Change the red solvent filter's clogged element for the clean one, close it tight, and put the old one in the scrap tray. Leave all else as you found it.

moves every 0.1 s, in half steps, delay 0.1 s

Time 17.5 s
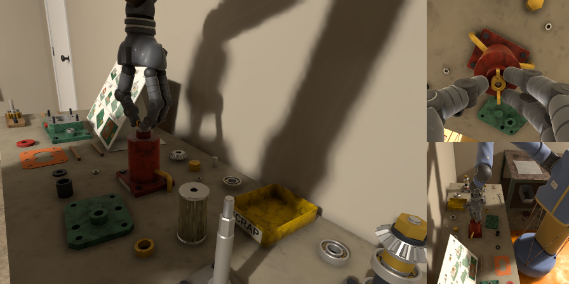C520 R463535387500600500589500455017t500477677i515516678m485516678e511408297

Ri500496500
Ri500495500m500495500
Ri500495500m500495500
Rt500503499i500499499m500499499
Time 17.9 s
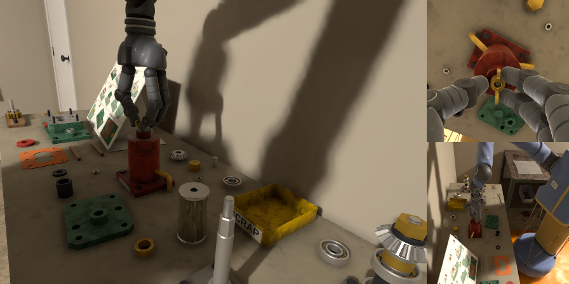C520 R463535387500600500589500455012t500477677i515511678m485511678e511408297

R496502500t500505498i500498498m500498498
hold
Rt500504499i500497499m500497499
hold
Rt500502500i500496499
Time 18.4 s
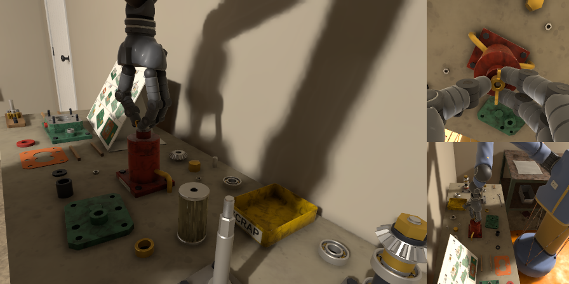C520 R463535387500600500589500455008t500480675i515511678m485510677e511408298

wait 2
R496482500
R496460498500498500500
R501432494500490500500
R507412486500482500500t500503499m500497499
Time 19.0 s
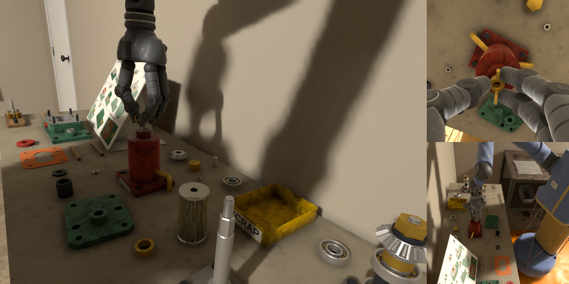C520 R463533387500600500589500455008t500480676i515511678m485510678e511406296

R517404471500480500500e496444446
R530410455500478500500e503446432
R545430438498478499500
R558458426498478499500
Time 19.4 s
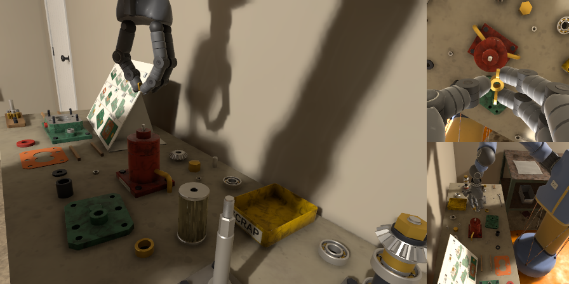C520 R467512382500600501595501469008t500480676i515510678m485510678e511395284

R554510429498476499500
R547558439498476499500
R533592458498478499500e536540482
R518604473498478499500e542562501
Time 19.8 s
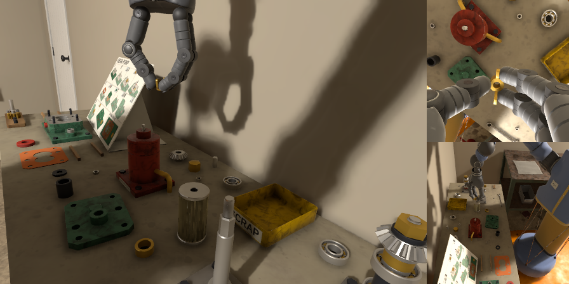C520 R478510368500600501599500484008t500480676i515510678m485510678e519396269

R510608480498478499500e547582513
R507608486500478500500e539576516
R505610489500478500500e528564521
R502610492500478500500e519556525
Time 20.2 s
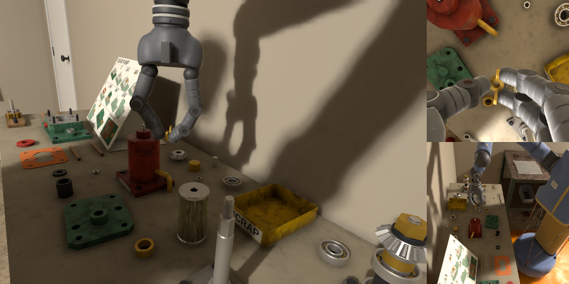C520 R482532363500600500600500501008t500480676i515510678m485510678e527410271

R501612494501478498500e514554530
R499608497503478499500
R499590497502484501500e520566517
R499566497502490501500e523568507
